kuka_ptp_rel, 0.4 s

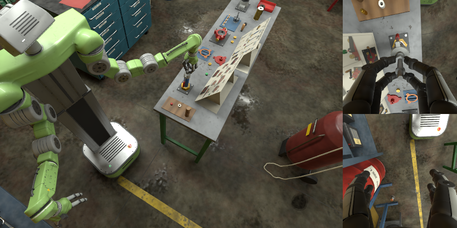R joints 27 -23 96 43 112 157 -5, 434 -377 215, 0 0 -100, 0 100 0, 126, tips 18 -74 147, 18 74 147, -18 74 147, -18 -74 147. L joints 65 35 42 34 56 -142 -10, 322 711 208, 0 0 -100, -100 1 0, 11, tips 18 13 145, 18 -13 146, -18 -5 143, -18 5 143. Torso joints 747. Base. Camera 794 -93 1261, -28 37 -88, 76 65 3

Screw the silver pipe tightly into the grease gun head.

R: PTP_REL {A1 0.02, A2 -0.11, A3 0.09, A4 0.05, A5 -0.01, A6 0.02, A7 -0.04}
L: PTP_REL {A1 -1.55, A2 1.02, A3 -5.77, A4 7.13, A5 3.98, A6 -5.14, A7 -43.65}
L: GRIP(0.0)
